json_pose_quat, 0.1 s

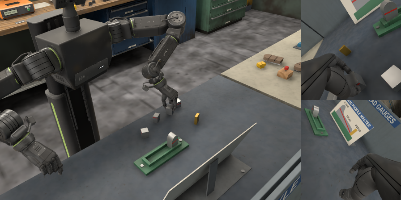R 383 -420 151, 0 1 -100, 95 30 0, 27, tips 13 12 105, 12 67 106, 5 37 62, -8 34 55, -18 33 50. L 421 179 39, 0 0 -100, -98 -21 0, 14, tips 13 -20 104, 13 -57 105, 6 -37 56, -8 -33 51, -18 -33 46. Base. Camera 1003 -657 806, -53 63 -57, 79 61 -5
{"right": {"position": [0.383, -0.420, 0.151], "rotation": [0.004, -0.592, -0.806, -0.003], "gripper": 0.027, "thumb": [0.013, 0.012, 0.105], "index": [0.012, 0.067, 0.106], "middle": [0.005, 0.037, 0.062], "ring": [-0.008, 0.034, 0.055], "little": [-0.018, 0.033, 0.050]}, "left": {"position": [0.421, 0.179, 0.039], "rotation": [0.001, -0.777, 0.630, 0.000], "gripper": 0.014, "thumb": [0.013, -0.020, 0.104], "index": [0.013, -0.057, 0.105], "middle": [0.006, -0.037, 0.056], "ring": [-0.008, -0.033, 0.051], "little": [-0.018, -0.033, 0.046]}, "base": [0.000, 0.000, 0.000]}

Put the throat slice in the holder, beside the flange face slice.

{"right": {"gripper": 0.028, "middle": [0.005, 0.036, 0.061]}, "left": {"position": [0.438, 0.148, 0.064], "rotation": [0.001, -0.757, 0.653, -0.004], "gripper": 0.000, "thumb": [0.015, -0.037, 0.100], "index": [0.015, -0.040, 0.101], "middle": [0.006, -0.037, 0.055], "ring": [-0.008, -0.033, 0.049], "little": [-0.018, -0.034, 0.044]}}
